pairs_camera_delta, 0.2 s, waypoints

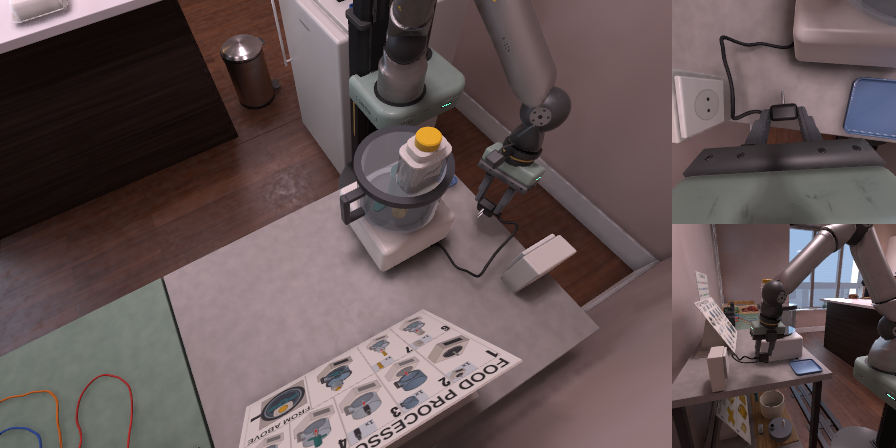R 348 -50 743, -9 68 73, -62 -61 49, 39. Base. Camera 747, -6 -48 -87

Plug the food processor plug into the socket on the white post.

position x=+6 y=+2 z=-4 rotation rx=-2.8 ry=-10.4 rz=-8.6 grip=-10 | base forward=+0 left=+0 turn_left=+0.0
